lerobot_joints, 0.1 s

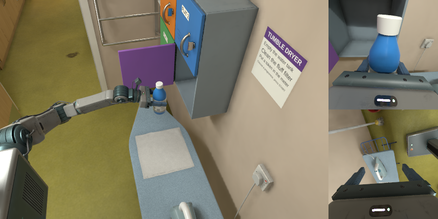R joints 0 119 127 -65 55 -47, 444 -382 1277, 26 19 -95, -96 19 -22, 110. L joints 13 53 109 -135 40 13, 671 465 1221, 96 -13 -26, -13 -99 0, 65. Torso joints 874. Camera 458 -333 2043, 18 65 -74, 97 -25 1
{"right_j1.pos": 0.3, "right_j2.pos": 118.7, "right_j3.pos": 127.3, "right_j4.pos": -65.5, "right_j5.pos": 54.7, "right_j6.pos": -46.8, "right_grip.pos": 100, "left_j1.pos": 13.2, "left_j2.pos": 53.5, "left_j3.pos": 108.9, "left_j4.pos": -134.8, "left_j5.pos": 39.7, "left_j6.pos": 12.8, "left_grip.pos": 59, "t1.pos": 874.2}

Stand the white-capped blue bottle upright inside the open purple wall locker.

{"right_j1.pos": 0.1, "right_j2.pos": 118.8, "right_j3.pos": 127.1, "right_j4.pos": -65.4, "right_j5.pos": 54.6, "right_j6.pos": -46.9, "right_grip.pos": 100, "left_j1.pos": 20.5, "left_j2.pos": 51.9, "left_j3.pos": 101.2, "left_j4.pos": -135.1, "left_j5.pos": 42.7, "left_j6.pos": 10.2, "left_grip.pos": 54, "t1.pos": 874.3}
